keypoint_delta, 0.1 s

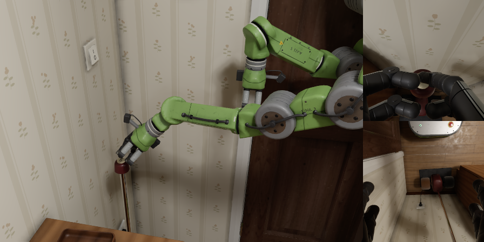R 220 562 994, 0 100 0, -21 0 -98, 126, tips 18 -74 147, 18 74 147, -18 74 147, -18 -74 147. L -194 690 932, -70 71 11, 15 0 99, 0, tips 0 0 147, 18 -11 108, -18 -11 108, -18 11 108. Camera 1611, 0 52 86, 100 0 0

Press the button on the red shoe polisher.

R500500500500500500500500500 L500506500i500499500m500500500r500500500
